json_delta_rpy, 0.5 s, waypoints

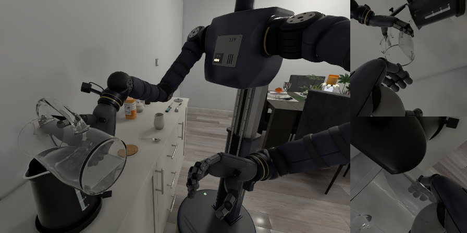R 694 100 293, 72 69 0, 3 -4 -100, 96, tips 16 -10 123, 21 109 122, 4 108 125, -13 110 120, -29 106 101. L 480 319 221, 90 42 -14, -44 86 -26, 46, tips 15 -16 124, 21 -78 125, 4 -77 125, -12 -78 122, -28 -80 109. Camera 660 476 498, -50 -77 -39, -85 53 2

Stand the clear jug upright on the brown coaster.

{"right": {"position": {"x": 1.8, "y": -2.9, "z": 9.3}, "rotation": {"roll": 4.1, "pitch": 2.9, "yaw": 0.1}, "grip": 0.93, "thumb": {"thumb_x": 1.0, "thumb_y": 39.0, "thumb_z": 3.0}, "index": {"index_x": 0.0, "index_y": -25.0, "index_z": 7.0}, "middle": {"middle_x": 0.0, "middle_y": -17.4, "middle_z": 1.4}, "ring": {"ring_x": 1.0, "ring_y": -7.0, "ring_z": 2.0}, "little": {"little_x": 1.0, "little_y": 0.0, "little_z": 0.0}}, "left": {"position": {"x": -1.0, "y": -0.5, "z": 0.7}, "rotation": {"roll": 0.0, "pitch": -0.1, "yaw": 0.0}, "thumb": {"thumb_x": 0.1, "thumb_y": -0.1, "thumb_z": 0.0}, "middle": {"middle_x": 0.0, "middle_y": 0.3, "middle_z": -0.1}, "ring": {"ring_x": 0.0, "ring_y": -0.1, "ring_z": 0.0}, "little": {"little_x": -0.5, "little_y": 0.0, "little_z": -0.1}}}
